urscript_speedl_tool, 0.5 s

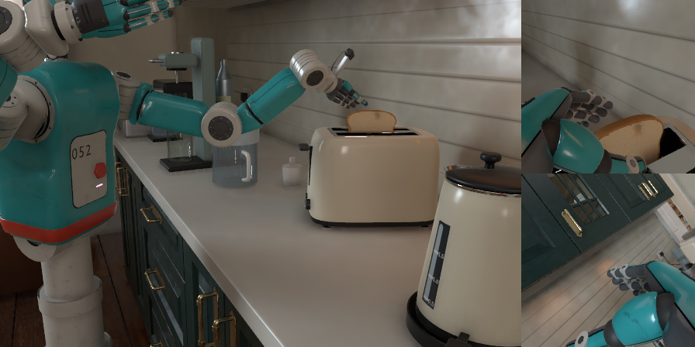R -122 -55 575, 72 -17 67, 65 -18 -74, 63, tips 10 -8 81, 14 69 82, 3 70 83, -8 70 80, -19 69 68. L 216 116 1024, 83 56 2, 0 2 -100, 50, tips 10 -1 82, 14 -61 83, 3 -61 83, -8 -61 80, -18 -60 72. Camera 371, 0 26 96, 100 0 0

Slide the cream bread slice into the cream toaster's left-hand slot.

speedl(in_tool([0.000, 0.000, 0.000, 0.00, 0.00, 0.00]), a=5) # right
rq_move(0) # right
set_thumb([0.000, 0.000, 0.000]) # right
set_index([0.000, 0.000, 0.000]) # right
set_middle([0.000, 0.000, 0.000]) # right
set_ring([0.000, 0.000, 0.000]) # right
set_little([0.000, 0.000, 0.000]) # right
speedl(in_tool([0.026, -0.001, -0.171, 0.00, 0.00, 0.00]), a=5) # left
rq_move(51) # left
set_thumb([0.000, 0.000, 0.000]) # left
set_index([0.000, 0.000, 0.000]) # left
set_middle([0.000, 0.000, 0.000]) # left
set_ring([0.000, 0.000, 0.000]) # left
set_little([0.000, 0.000, 0.000]) # left
